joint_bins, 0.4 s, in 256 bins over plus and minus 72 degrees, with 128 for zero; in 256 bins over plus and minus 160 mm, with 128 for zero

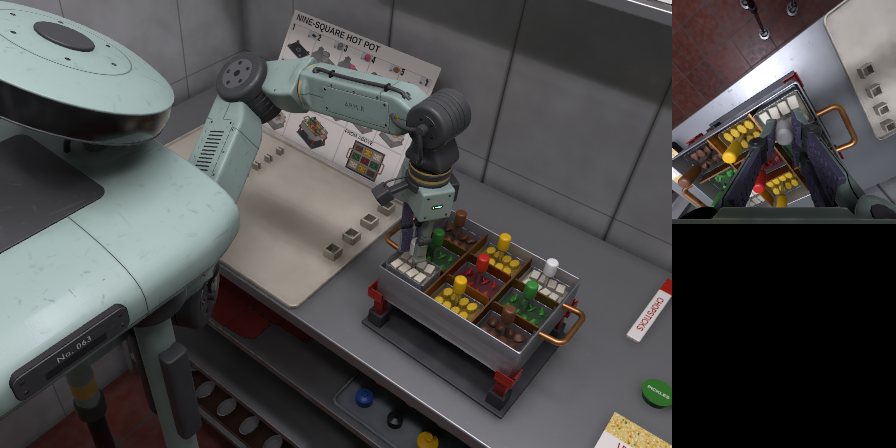R joints -28 116 66 111 -123 -101 -58, 539 -230 206, 0 0 -100, 55 83 0, 18. Torso joints 617. Base. Camera -165 -602 945, 59 45 -66, 64 -77 4

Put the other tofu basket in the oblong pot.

128 126 131 132 131 132 127 23 128 128 128 128
